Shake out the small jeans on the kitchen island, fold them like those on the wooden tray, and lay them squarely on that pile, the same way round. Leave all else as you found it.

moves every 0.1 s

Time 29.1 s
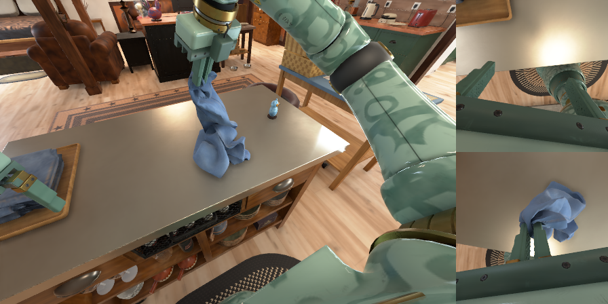C546 R482544348469591529569500572008e562534335 L408575285500600500599500511110e382502220 E474546

R501490499e506476495 L501490499e510478498
R501486499e506473494 L501487499e511474498
R501484498e504473493 L500485499e510474498
R500482499e503472493 L500482500501500500500e509473497
R500478500501500501500e503469493 L500478500e509470497
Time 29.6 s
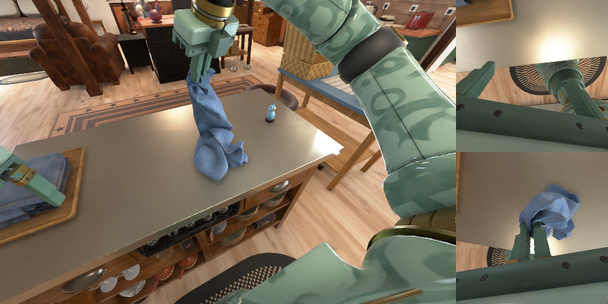C546 R481544351469591529569500572008e563529334 L407574288500600500599500511110e386497222 E474546

R500475499e502467492 L501475499e510469497
R501473499e501466492 L500474499e510470497
R500478499e500470493 L500477499e508473498
R500479499e500472494 L500479500e507474498
R500479499e500473494 L500480499e506475499
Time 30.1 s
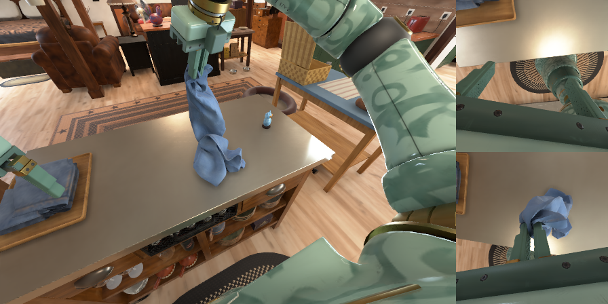C546 R479542354469590530569500572008e562527334 L405573292500600501599500511110e388495225 E474546

R500479499e500473495 L500480499e505475499
R500477499e500471494 L501478499e506474498
R500479500e500473495 L500479500e506475499
R501480500e499474495 L500480500e505476499
R500480500e500474496 L500480500e504476499
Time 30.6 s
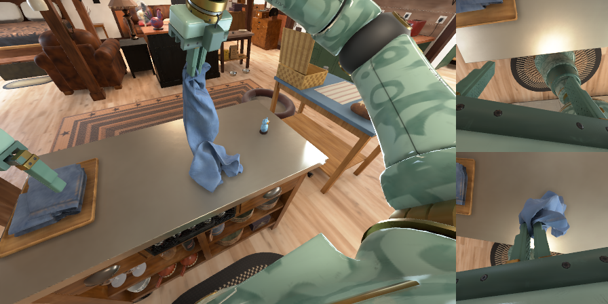C546 R478542357469590530569500572008e562524335 L404573294500600501599500511110e389494227 E474546

R500479499e499473496 L500480499e504476499
R500478499e499472496 L500478499e504476498
R501479499e499473496 L500479499e503477498
R501480500e500475496 L500480500e502478499
R500479500e499474496 L500479500e502478499
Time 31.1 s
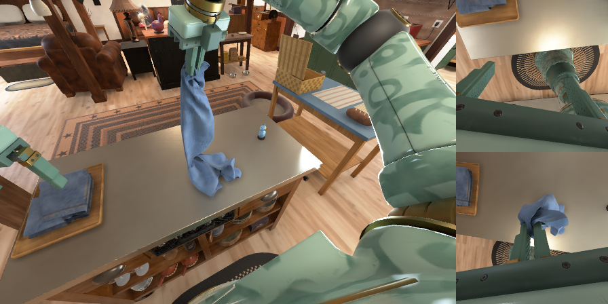C546 R477543359469590530569500572008e561524335 L403573296500600501599500511110e389494229 E474546

R500479500e499474497 L501480499e502479499
R500479499e499474497 L501480499e501479499
R501479499e499474497 L500479499e501478499
R501479499e499474497 L500479500e501478499
R500480500e499474497 L500481500e501478499
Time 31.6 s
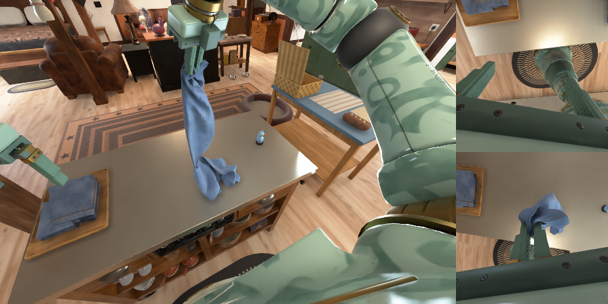C546 R476543361469590530569500572008e560524335 L402573298500600501599500511110e389496231 E474546

R500480500e499474497 L500480500e501478499
R500478499500500500500e499473497 L500478499e502477499
R501479499e499475498 L501480499e501478499
R501479499e499475498 L501480499e501478500
R500479500e499474498 L500479500e501477499
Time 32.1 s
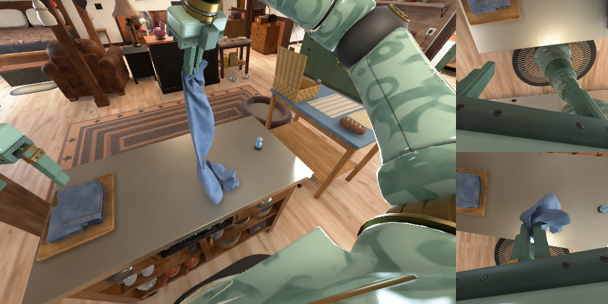C546 R476543362469590530569500572007e560523336 L402574299500600500599500511110e388496232 E474546

R500501500e499497499 L500501500500500500500
R500497500
hold
hold
hold
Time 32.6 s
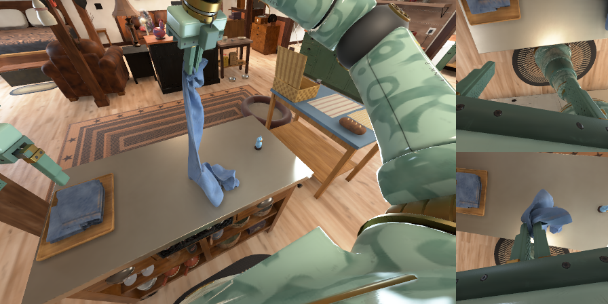C546 R476543362469590530569500572007e560522335 L402574299500600500599500511110e388495232 E474546

hold
E502499
E516489
E536474
E549464
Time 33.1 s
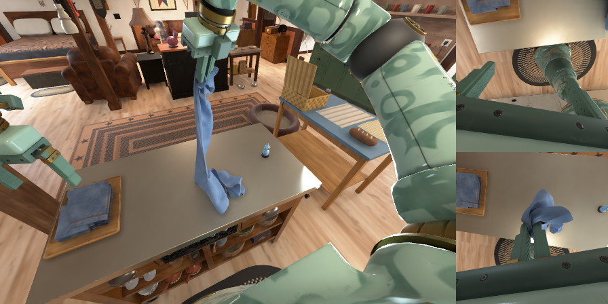C543 R486544363472590532575500567007e568523330 L407575306500600500600500503110e389496240 E479542

E543468
hold
hold
hold
hold
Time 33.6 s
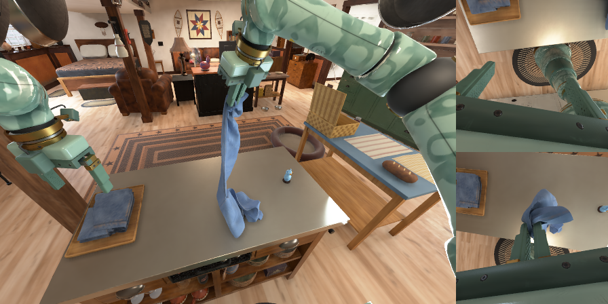C538 R502546363476590535582500557007e579525320 L417577316500600500600500491110e391498253 E486537

hold
hold
hold
hold
hold
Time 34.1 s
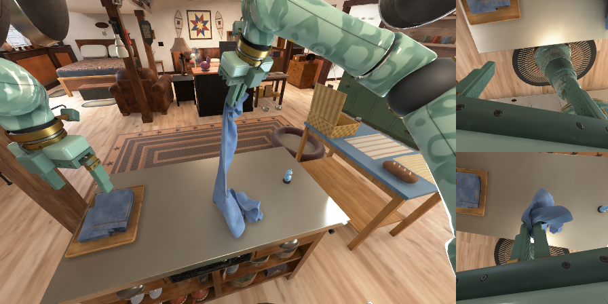C538 R502546363476590535582500557007e579525320 L417577316500600500600500491110e391498253 E486537

E508490
E527465
E553431
E576400
E588385
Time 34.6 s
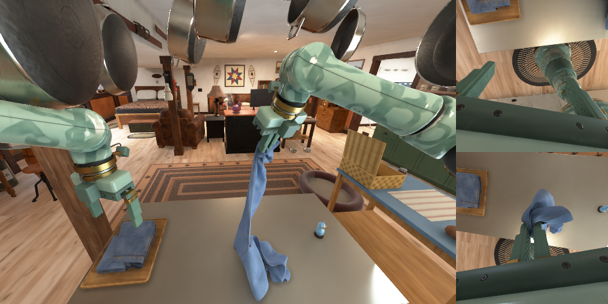C522 R531551358484590540593500538007e597530300 L437582331500600500595500469110e398504275 E498521

E585389
E566415
hold
hold
hold
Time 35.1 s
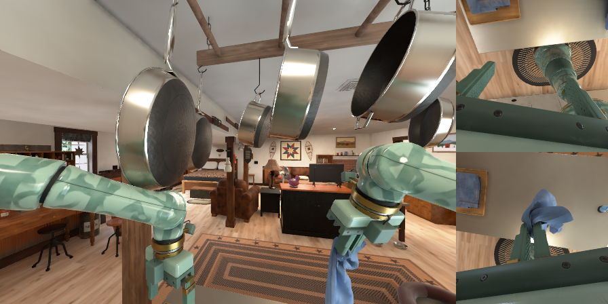C501 R565558346495590542599500511007e612537272 L467589346500600500583500444110e414511303 E514500

hold
hold
hold
hold
hold
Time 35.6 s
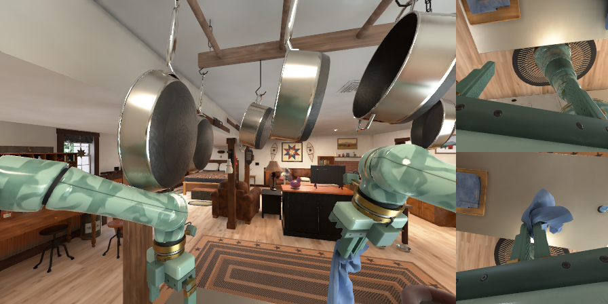C501 R565558346496590542599500511007e612537272 L468589346500600500583500444110e414511303 E514500

hold
hold
R500502499 L500502499
R500507499e500501499 L500507500e500503498
R500514499e500506498 L500515499e500511499
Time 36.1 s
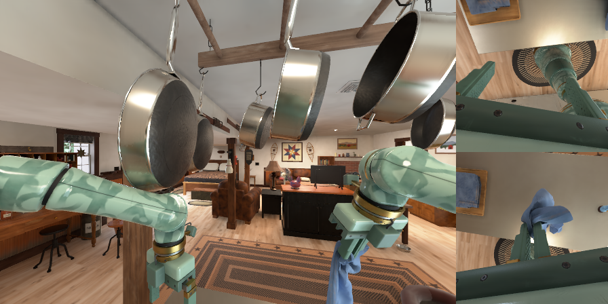C501 R565559346496590542599500511007e612537271 L468590346500600500583500444110e415510303 E514500

R500521500e500512498 L500522499e500518500
R500526500e501516499 L500527500e500521501
R500527500e501517499 L500527500e500520501
R500522499e500515500 L500522500e500518499
R500521499e500515500 L500521499e500518498
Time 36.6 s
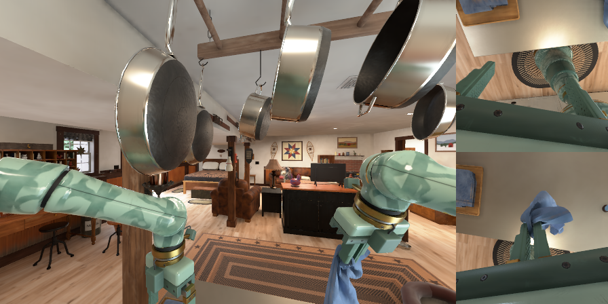C501 R565561345496590542599500511007e613536270 L468592345500600500583500444110e414511303 E514500

R500522499e500517500 L500523499e500519499
R500522499e500517501 L500522499e500519499
R500522500e500516501 L500521500e500518499
R499520500e500515501 L499520499e500517499
R499520499e500515501 L499521499e500517499
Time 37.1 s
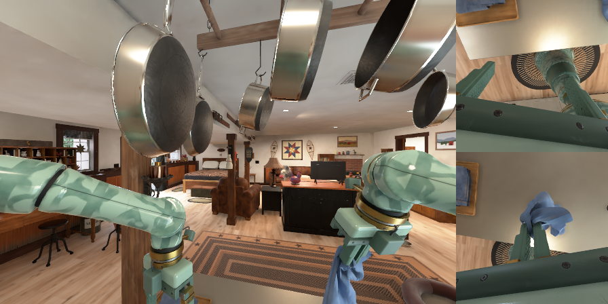C501 R564560344496590543599500511007e613534268 L467591343500600500583500444110e414509301 E514500

R500518498e500514500 L499519499e500517498
R500514498e499512500 L500514499e499515497
Re499504499 L500507499e499507496
L500502499
hold
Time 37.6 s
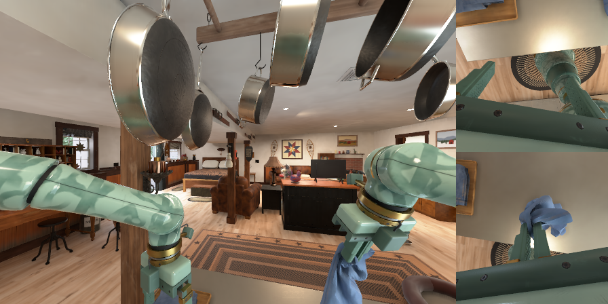C501 R564558342496590543599500511007e613532267 L467589342500600500583500444110e413509300 E514500

hold
hold
R500502500
hold
hold
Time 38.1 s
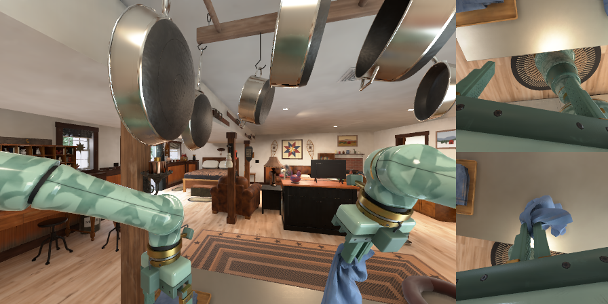C501 R564558342496590543599500511007e613532267 L467589342500600500583500444110e414509300 E514500

hold
hold
hold
hold
hold
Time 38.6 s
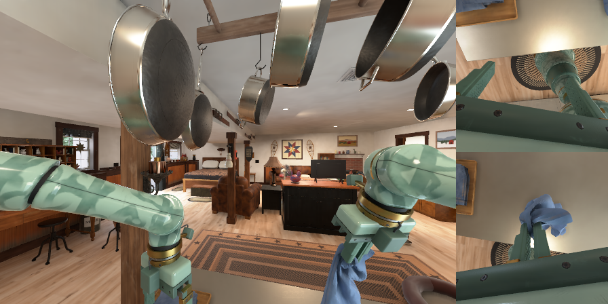C501 R564558342496590543599500511007e613532267 L467589342500600500583500444110e414509300 E514500

hold
hold
hold
hold
hold
hold
